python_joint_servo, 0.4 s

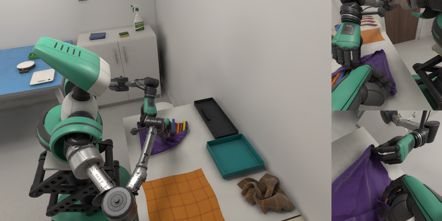R joints 90 68 -65 133 88 -58 -23, 460 -97 44, 26 0 -97, 13 99 4, 26, tips 15 26 124, 21 67 125, 4 67 126, -13 68 122, -27 70 109. L joints 69 43 -46 121 104 -88 -6, 368 44 41, -47 0 -88, -8 100 5, 0, tips 15 -51 120, 23 -59 126, 4 -51 123, -12 -51 121, -28 -52 109. Torso joints 88. Base. Camera 333 -831 802, 15 77 -63, 97 -24 -5
right.servo_j([1.565, 1.180, -1.141, 2.330, 1.536, -1.006, -0.405])
right.gripper.move(0.026)
right.move_thumb(0.015, 0.026, 0.124)
right.move_index(0.021, 0.067, 0.125)
right.move_middle(0.004, 0.067, 0.126)
right.move_ring(-0.013, 0.068, 0.122)
right.move_little(-0.027, 0.070, 0.109)
left.servo_j([1.210, 0.742, -0.803, 2.107, 1.814, -1.537, -0.104])
left.gripper.move(0.000)
left.move_thumb(0.015, -0.051, 0.120)
left.move_index(0.023, -0.059, 0.126)
left.move_middle(0.004, -0.051, 0.123)
left.move_ring(-0.012, -0.051, 0.121)
left.move_little(-0.028, -0.052, 0.109)
torso.move(0.088)
base.move(0.000, 0.000, 0.000)

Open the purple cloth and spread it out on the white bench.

right.servo_j([1.527, 1.176, -1.165, 2.335, 1.481, -0.970, -0.400])
right.gripper.move(0.027)
right.move_little(-0.027, 0.069, 0.109)
left.move_thumb(0.018, -0.066, 0.112)
left.move_index(0.020, -0.042, 0.119)
left.move_middle(0.004, -0.050, 0.122)
